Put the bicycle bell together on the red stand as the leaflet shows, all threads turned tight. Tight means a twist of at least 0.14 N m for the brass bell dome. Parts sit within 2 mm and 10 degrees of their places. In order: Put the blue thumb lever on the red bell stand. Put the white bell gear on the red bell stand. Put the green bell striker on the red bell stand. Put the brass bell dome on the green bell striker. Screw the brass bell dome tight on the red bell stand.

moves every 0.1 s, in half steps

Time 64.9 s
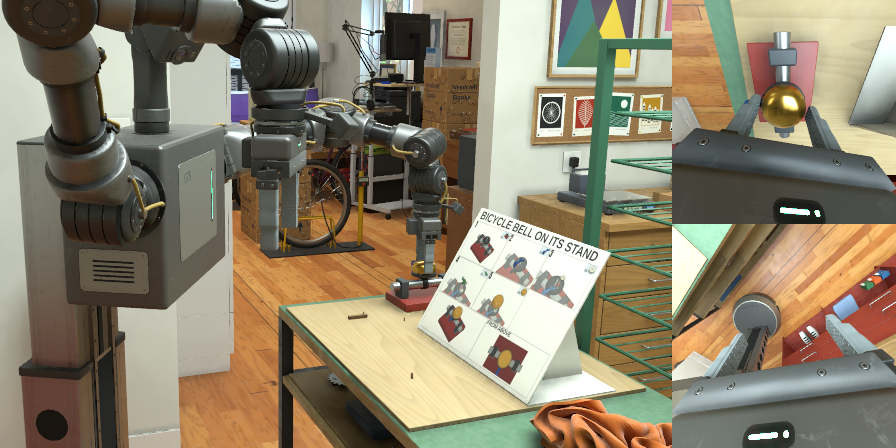C513 R483561490500600500486500401110e419487479 L554632713500600500525500403064e499546732

L500500500500388500500
L500498500500388500500e500500500
L498500499500388500500e500498500
L500500500500388500500e501494498
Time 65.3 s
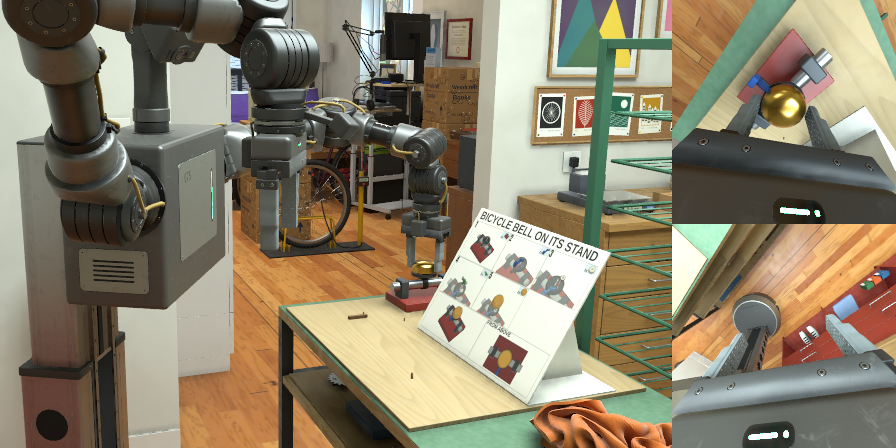C513 R483560490500600500486500401110e419487479 L554632713500600500586500450064e499546731

L500500500500388500500
L500498500500390500500e500500500
L500500500500388500500
L500500500500388500500e500500500
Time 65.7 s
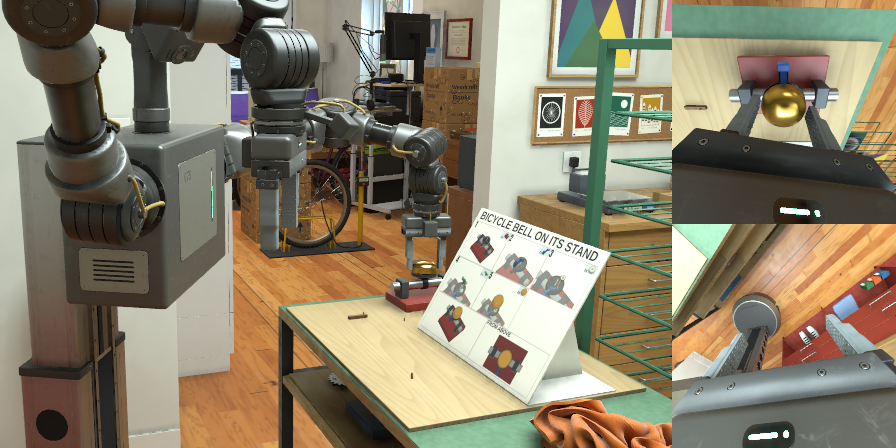C513 R483561490500600500486500401110e419487479 L555632713500600500597500526064e499546731

L498500499500388500500e501494498
L500498500500390500500
L500498500500390500500e500502500
L500500500498388499500e500500500
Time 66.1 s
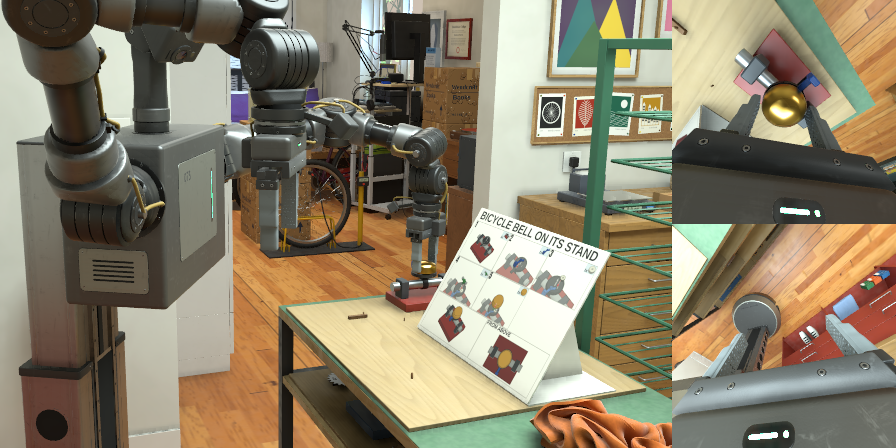C513 R483561490500600500486500401110e419487479 L554632713500600500550500586064e499546731

L498500499498388499500e498496501
L500500500500388500500
L500500500500396500500e502504499
L500500500500432500500
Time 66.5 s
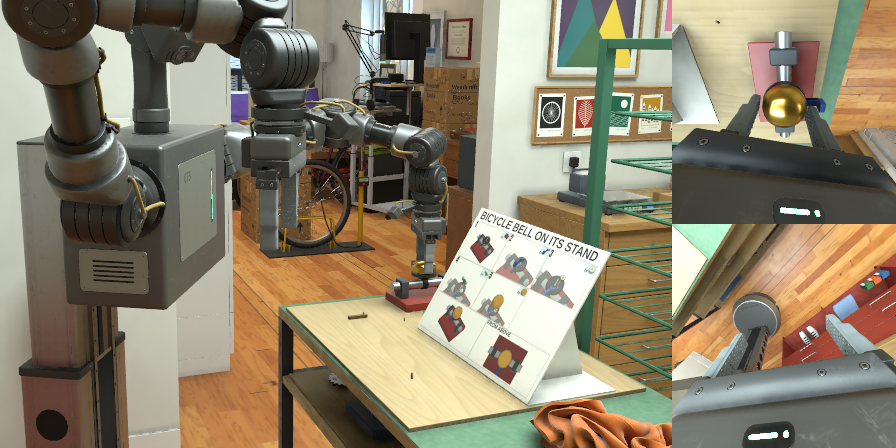C513 R483561490500600500486500401110e419487479 L554632713500600500478500598064e499546731

L500500500500472500500
hold
hold
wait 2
L498500499
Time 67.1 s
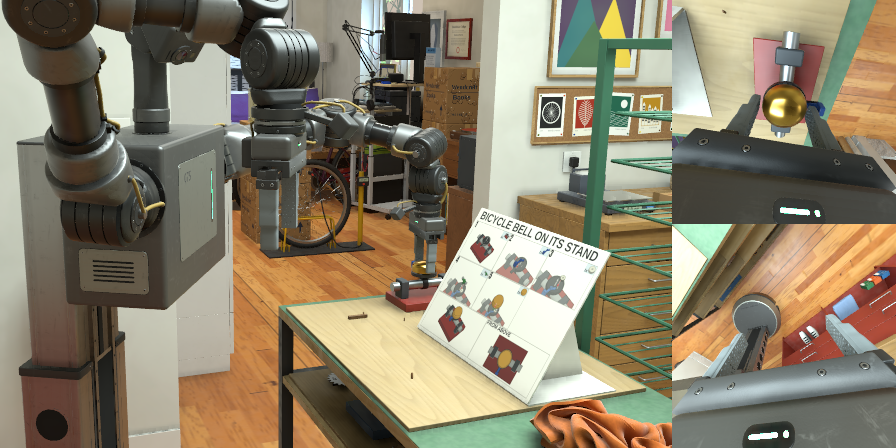C513 R483561490500600500486500401110e419487479 L554632713500600500473500596064e499546731

L498502499
hold
hold
hold
L500500500500508500489
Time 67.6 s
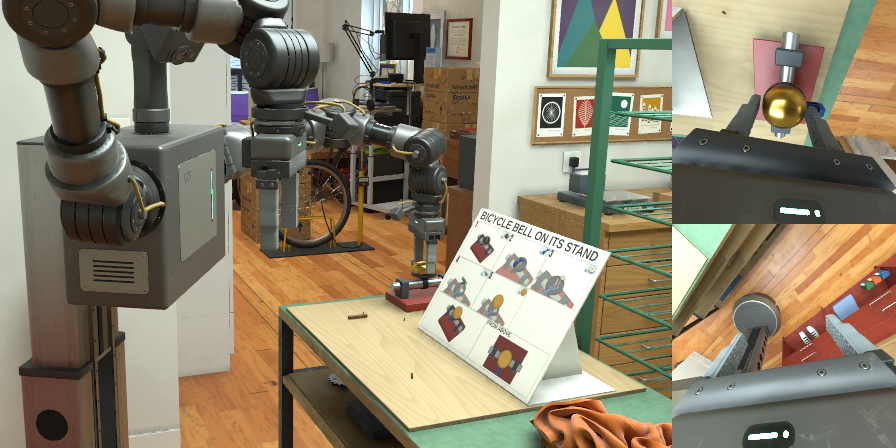C513 R483561490500600500486500401110e419487479 L554632713500600500473500596064e499547732

L500500500500520500500
L500498500500554500500
L500498500500588500500e501486496
L501498498500608500500
